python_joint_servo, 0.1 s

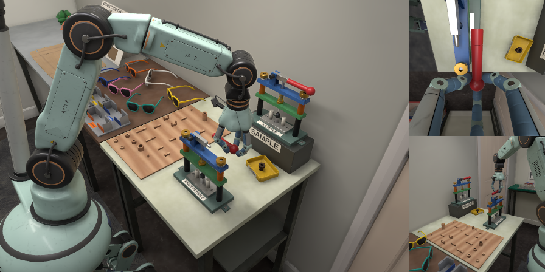R joints 36 11 93 7 68 -8, 382 -263 221, 0 1 -100, 87 -50 0, 22, tips 0 -19 146, 17 9 146, -17 10 146. Torso joints 192. Base. Camera -127 -754 813, 50 61 -61, 78 -63 0
arm.servo_j([0.626, 0.193, 1.615, 0.126, 1.190, -0.147])
arm.gripper.move(0.022)
arm.move_thumb(0.000, -0.019, 0.146)
arm.move_index(0.017, 0.009, 0.146)
arm.move_middle(-0.017, 0.010, 0.146)
torso.move(0.192)
base.move(0.000, 0.000, 0.000)

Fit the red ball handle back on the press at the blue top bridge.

arm.servo_j([0.692, 0.219, 1.596, 0.144, 1.195, -0.220])
arm.gripper.move(0.019)
arm.move_thumb(0.000, 0.010, 0.128)
arm.move_index(-0.019, -0.011, 0.116)
arm.move_middle(0.018, -0.010, 0.117)
